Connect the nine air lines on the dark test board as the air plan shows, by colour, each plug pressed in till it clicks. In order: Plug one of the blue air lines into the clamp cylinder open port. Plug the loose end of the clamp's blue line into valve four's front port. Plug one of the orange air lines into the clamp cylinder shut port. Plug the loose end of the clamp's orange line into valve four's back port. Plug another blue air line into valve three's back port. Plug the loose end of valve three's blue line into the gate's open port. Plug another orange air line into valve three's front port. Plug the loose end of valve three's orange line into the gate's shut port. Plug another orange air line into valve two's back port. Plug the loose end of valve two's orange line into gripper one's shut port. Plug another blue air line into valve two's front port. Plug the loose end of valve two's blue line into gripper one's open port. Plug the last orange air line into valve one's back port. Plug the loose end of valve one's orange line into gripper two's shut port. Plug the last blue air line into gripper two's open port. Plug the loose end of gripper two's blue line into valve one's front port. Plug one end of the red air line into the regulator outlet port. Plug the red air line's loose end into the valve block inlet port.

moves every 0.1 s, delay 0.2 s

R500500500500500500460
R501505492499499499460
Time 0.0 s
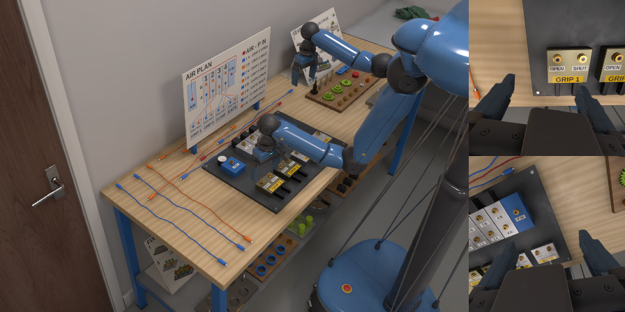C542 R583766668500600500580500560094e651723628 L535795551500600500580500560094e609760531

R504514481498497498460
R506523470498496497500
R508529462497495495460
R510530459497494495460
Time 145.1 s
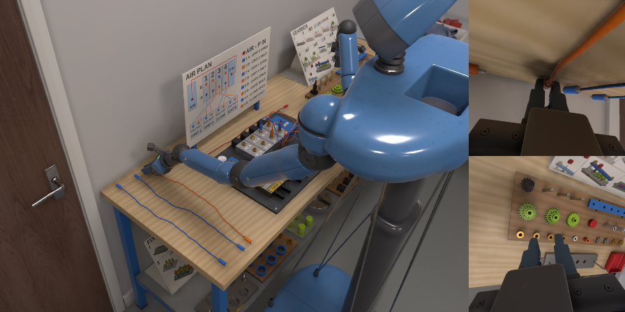C542 R630768711506593537526463589024e629758623 L415822584429565528464500407012e514763516

L537467502509487483500
L553476505512482475500
L563485510513479470500
L567488514511480469500
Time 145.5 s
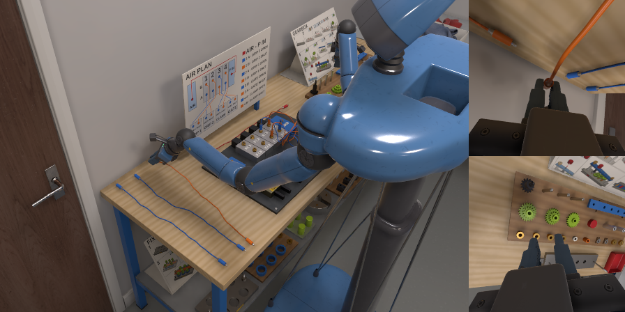C542 R630768711506593537526463589024e629758623 L426808585438574525479515403012e519767514

L569488518510483470500
L568485522509487472500
L566481524508490474500
L564477527507494476500
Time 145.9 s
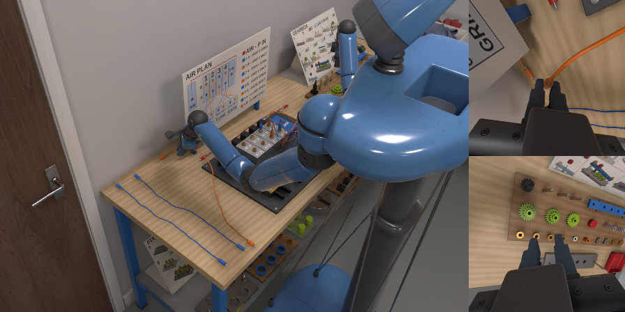C542 R630768711506593537526463589024e629758623 L455802592468591526517533407012e524769517

L563475529507497477500
L561473531507499479500
L559471531507500480500
L558469531506501479500
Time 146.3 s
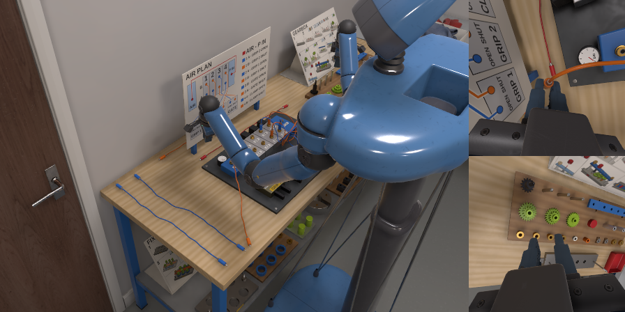C542 R630768711506593537526463589024e629758623 L483792603497594534536533413012e526767521

L559468530505501478500
L559468530502500476500
L556473530498498474500
L544497527494496475500
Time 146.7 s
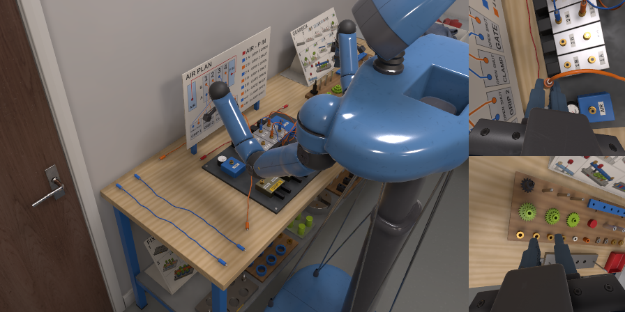C542 R630768711506593537526463589024e629758623 L508779616526587541545527415012e529763528

L530524521492495479500
L516540512494496487500
L506543505497497495500
L502541500
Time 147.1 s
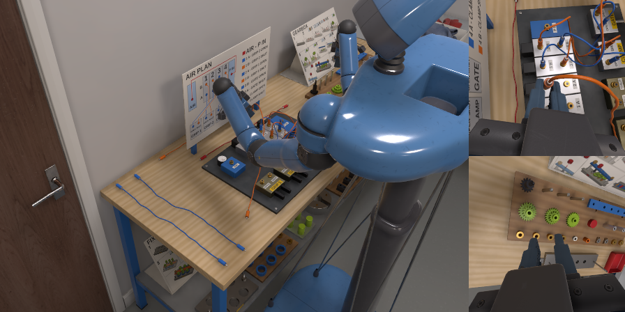C542 R630768711506593537526463589024e629758623 L525782627551578536555502416012e529756536

L501535499
L501528498
L500521499
L500512499
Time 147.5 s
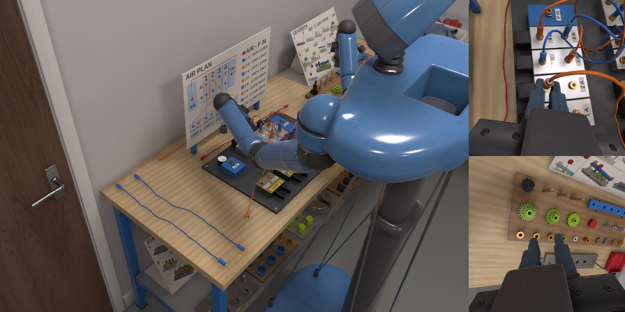C542 R630768711506593537526463589024e629758623 L526799627552578535556500417012e531758535

hold
hold
hold
L500499500
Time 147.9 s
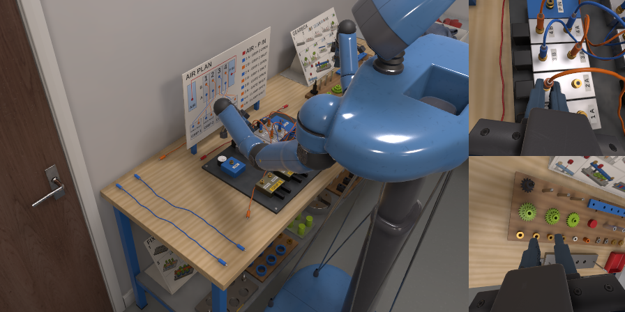C542 R630768711506593537526463589024e629758623 L526803627552578535556500417012e531759534

hold
L500502500
L501506499
L501508499
L501508499
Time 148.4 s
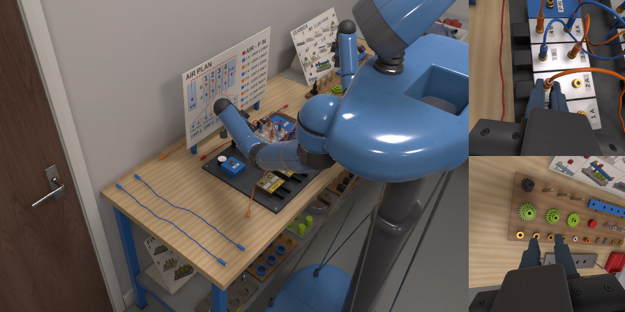C542 R630768711506593537526463589024e629758623 L526804627552578535556500417012e531758534

L500507500
L500507500
L499506499500500500500
hold
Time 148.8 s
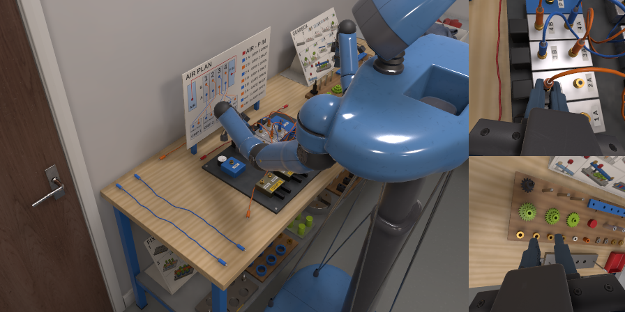C542 R630768711506593537526463589024e629758623 L527807627553577535556500417012e531759534

hold
hold
L499507500
L499511500
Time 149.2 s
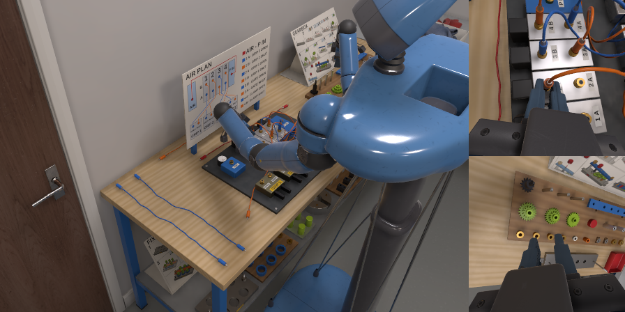C542 R630768711506593537526463589024e629758623 L527808627553577536556500417011e531758534

L499514500
L499516500
hold
hold
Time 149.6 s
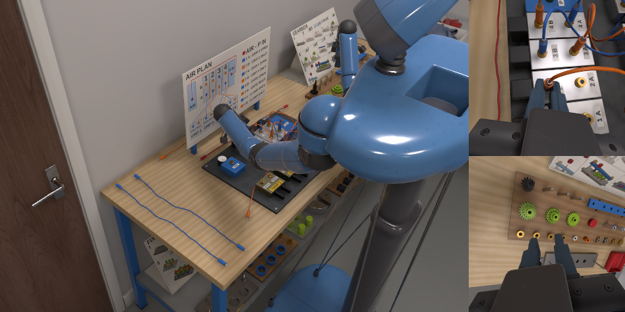C542 R630768710506593537526463589024e629758623 L527809627553576536556501417012e530758535

L499507499
L499503499
L499500500
L499498500
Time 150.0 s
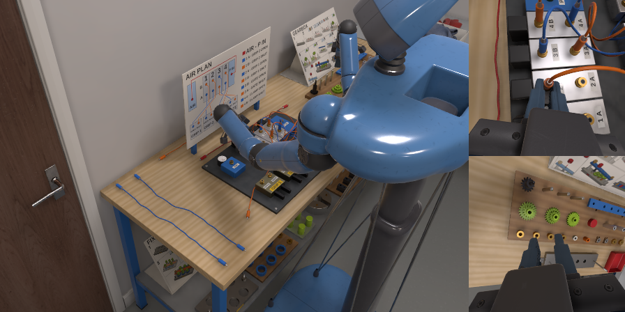C542 R630768711506593537526463589024e629758623 L527809627553577536556500417011e530758534

hold
hold
hold
hold
L499498500500500500513
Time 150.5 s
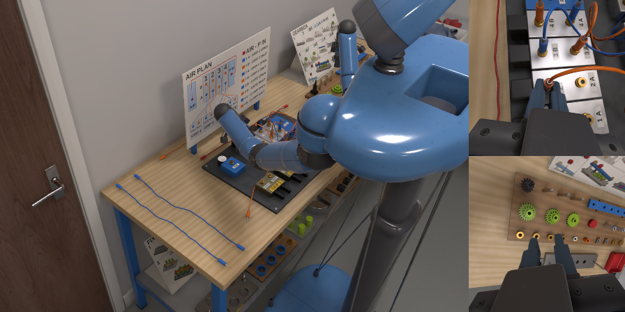C542 R630768711506593537526463589024e629758623 L527809627553577535556500417011e531758534

hold
hold
hold
hold
hold
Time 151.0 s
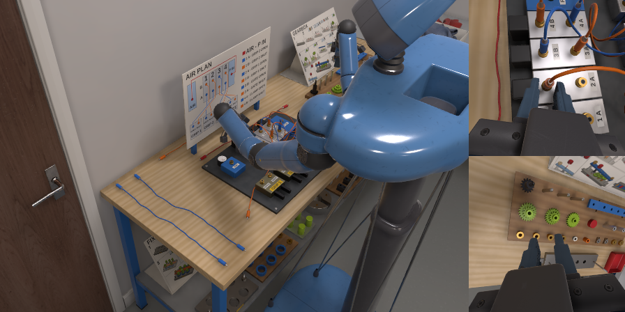C542 R630768711506593537526463589024e629758623 L526809627553577535556500417024e531758535

R496502494501503504500 L497494497
R488504483503507510500 L490482493
R479506471505511516500 L484469490
R470506462505513520500 L482458488
R464505455503513523500 L482450486500499500500
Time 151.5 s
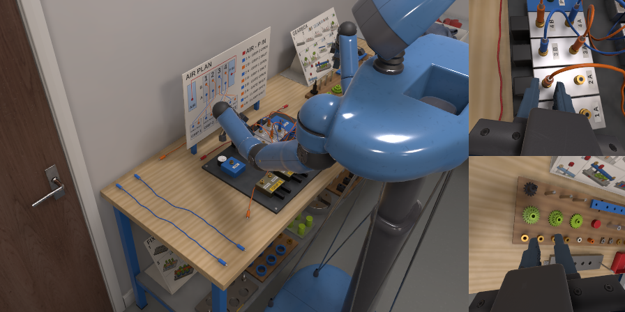C542 R628769708501592539533463587024e629761620 L525805626553578535556500417024e530759534

R460503451501513524500 L482445485501498501500
R458502449498511524500 L477455477501494503500
R457501448495509523500 L469475463502489506500
R456500447493507521500 L465492451502485508500
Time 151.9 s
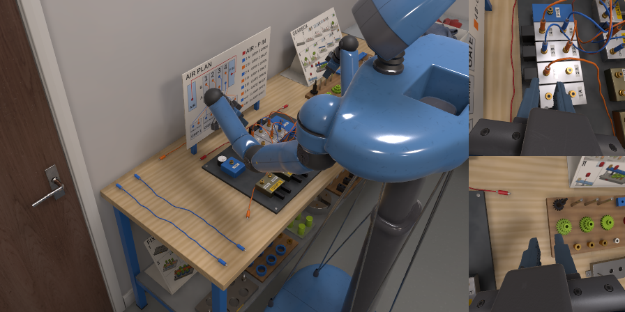C542 R612771689481587546560474575024e628774604 L516784620551578537558501418024e526758532

R456499446491505520500 L465500446502483509500
R456499446489504519500 L466502444502483510500
R457499446487503518500 L467502442502483511500
R458500446485501516500 L468500443501482511500
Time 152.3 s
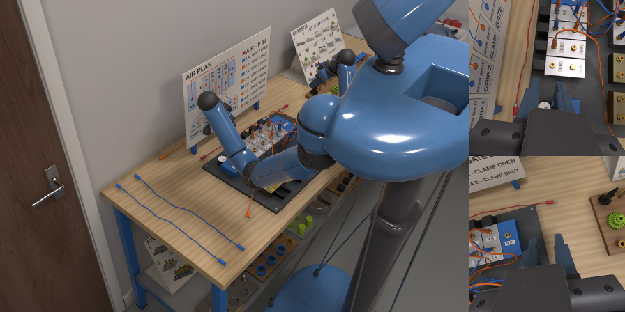C542 R593771667459581542573502568024e626782588 L502778601533581548573511432024e526769518

R458501445483500514500 L468498442500482512500
R459502444481500512500 L467496442499482513500
R459503443478499510500 L466495442497482513500
R460504443477499508500 L464493442496481513500
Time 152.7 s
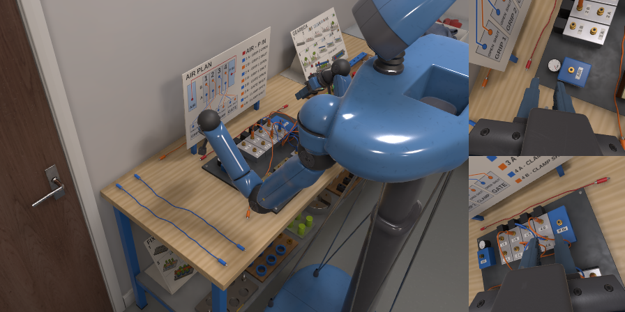C542 R575771643441576527571533562024e625786576 L487777576504583556585526454024e530779501

R461506443475498506500 L463492442495480513500
R463508442474498503500 L464492443494481513500
R464510442473498499500 L466493446492482512500
R465513442472498495500 L470494450492482510500
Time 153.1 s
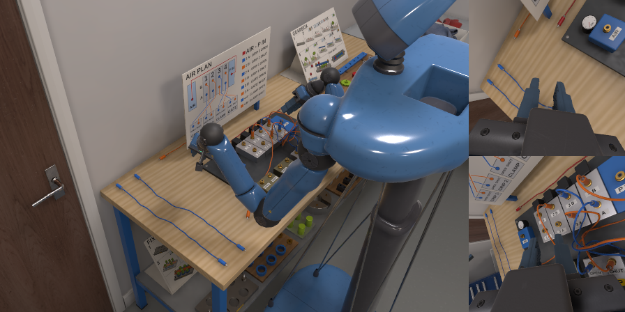C542 R557773618432573501565560546024e624787568 L472774551473583549588542478024e534783491

R467514442472499491500 L473494455493483508500
R470516441472500488500 L476495460493485507500
R472518441474501484500 L480496465493487505500
R474521442476502481500 L485497471494488504500
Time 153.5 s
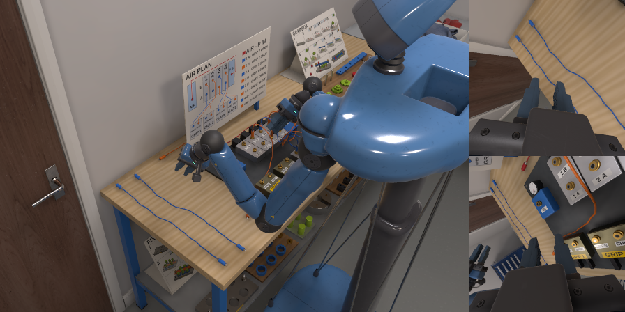C542 R544778596435572474568569524024e621787565 L460771531452582532585552494024e534784487

R476522442478502478500 L488497477495490504500
R479523445481503476500 L492498485497494503500
R482524449485503476500 L496499493
R485524454488503478500 L499500498499499500500
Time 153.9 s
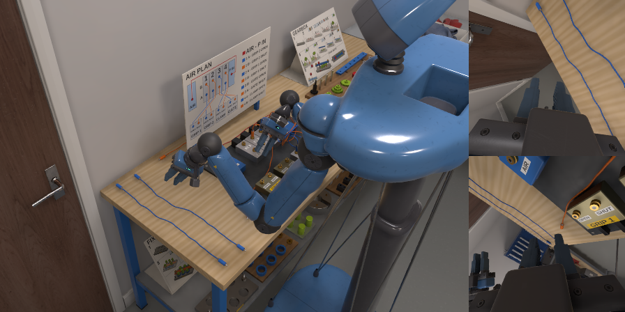C542 R530788567456571446587550495024e615787564 L451769516441579514580559505024e533784486

R488524459492504480500
R492523466495503483500
R494522473497502487500
R496521480498502491500
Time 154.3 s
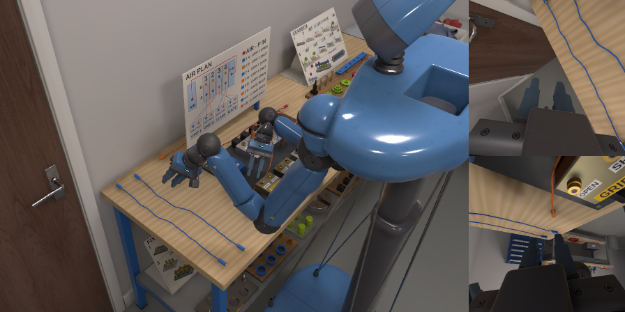C542 R523798547477572434597516484024e608785563 L450769514440579511580560506024e533783486

R498519487499501495500
R500513493500501498500
R500506497500500499500
hold
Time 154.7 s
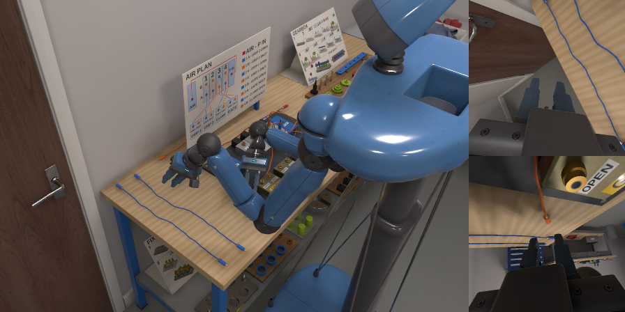C542 R521807538486572432598501481024e605785561 L450769514440579511580560506024e533783486

hold
hold
R499505493
R499510484500499500500
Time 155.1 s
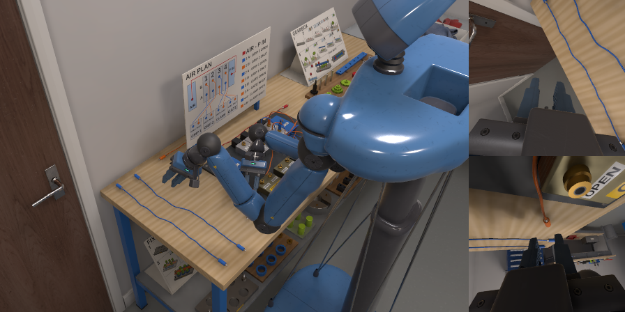C542 R521809537487572432598500481024e605785560 L450769514440579511580560506024e533783486

R498512480
R497512480500499500500
R498514482
R498516484
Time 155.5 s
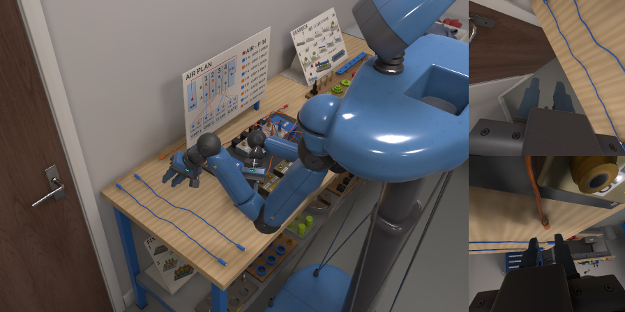C542 R521813530488572432598500482024e606785559 L450769514440579511580560506024e533783486

R499517488
R499515493
R499511496
R500507498
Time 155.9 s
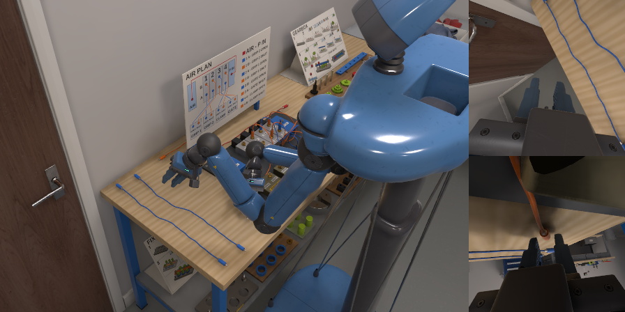C542 R520820524488572432599500483024e606785557 L450769514440579511580560506024e533783486

hold
hold
R500503500500500500476
hold
hold
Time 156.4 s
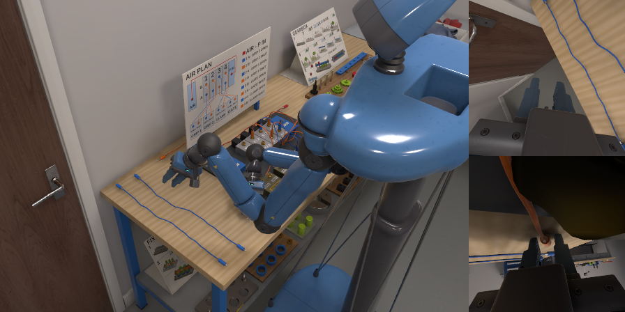C542 R519822523488572431598500483024e606785557 L450769514440579511580560506024e533783486

hold
hold
hold
hold
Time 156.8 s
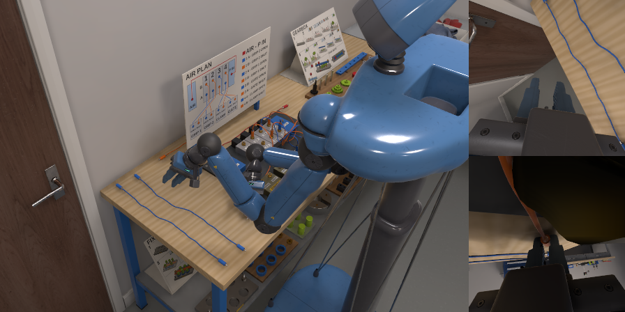C542 R520822523488571431599500483011e606785557 L450769514440579511580560506024e533783486

hold
R500488500501499500500
R500474503502498502500
R503465510505493508500
R508465517509486515500
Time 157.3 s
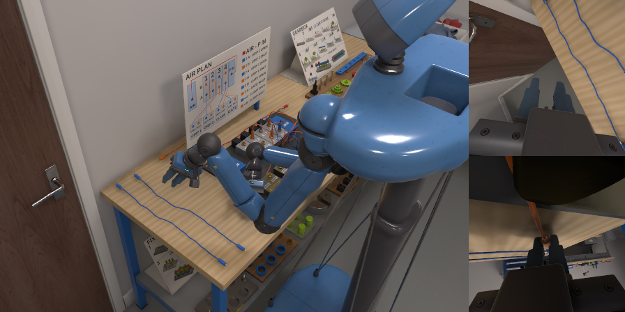C542 R520819524488572432599501484011e606785557 L450769514440579511580560506024e533783486

R512474520514480521500
R513485522517476523500
R514491523518474523500
R513494524518473523500
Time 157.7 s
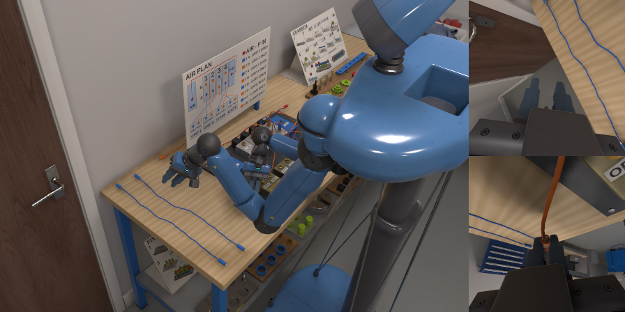C542 R523806531484579441596526509011e607785557 L450769514440579511580560506024e533783486

R513493525518472523500
R514490526518471522500
R513486528518472522500
R513482529517472522500
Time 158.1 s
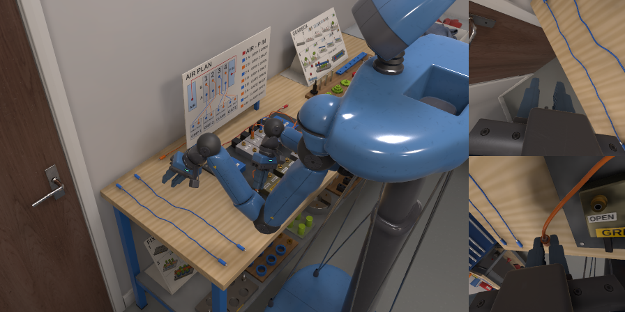C542 R529803542475586456569547555011e614787557 L450769514440579511580560506024e533783486

R513477530517472523500
R512473530517473525500
R512472528518475525500
R513473526519476525500
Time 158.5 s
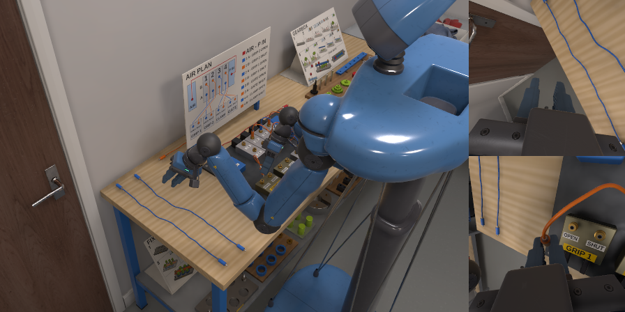C542 R535794555461586466521544587011e621788557 L450769514440579511580560506024e533783486

R513481523519479524500
R512494519518482523500
R509514512515488517500
R506531506510494511500
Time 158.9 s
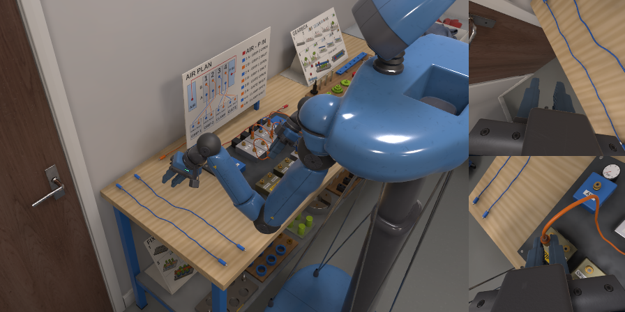C542 R541784566442576473478517596011e630789555 L450769514440579511580560506024e533783486

R504537502505498506500
R503534501502500502500
R502527500501500500500
R502520500501500500500
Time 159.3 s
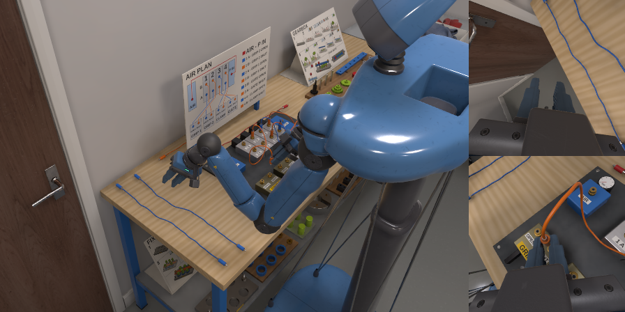C542 R544797568433570477468501595011e646787547 L450769514440579511580560506024e533783486

R501511500
hold
hold
hold
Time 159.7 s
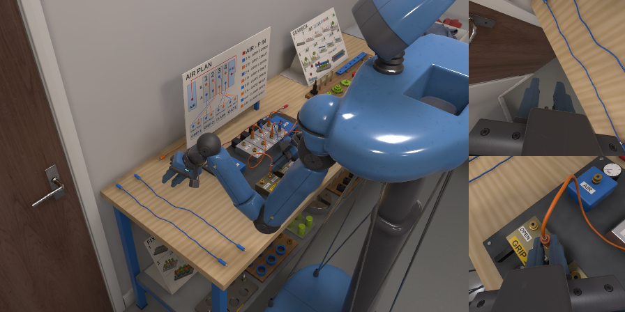C542 R544804568433571477468500595011e650786544 L450769514440579511580560506024e533783486

R500503500
R499507500
R499508500
R500508500
R500507500
